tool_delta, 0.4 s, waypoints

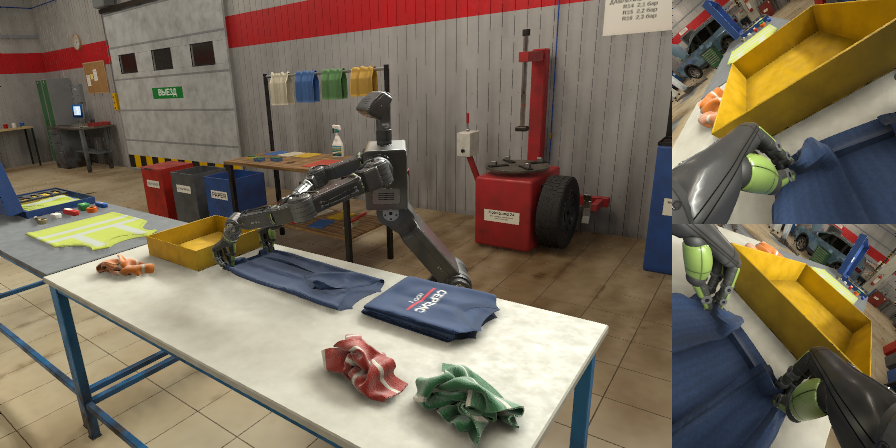R -341 710 2031, -5 99 -10, -95 -1 32, 1, tips 16 36 125, 22 53 126, 4 52 126, -13 48 123, -28 49 109. L -475 708 1883, 7 99 8, 81 -1 -58, 1, tips 15 -37 125, 22 -52 126, 5 -54 126, -13 -49 123, -27 -49 109. Base. Camera 729, -2 29 96, 100 6 0

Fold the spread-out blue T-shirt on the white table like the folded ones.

R511486467499499500499t504538480i497476489m501490494r500499499l500500500 L501516468501500500499t505459479i496522489m500510495r500501499l500500500 B500500500
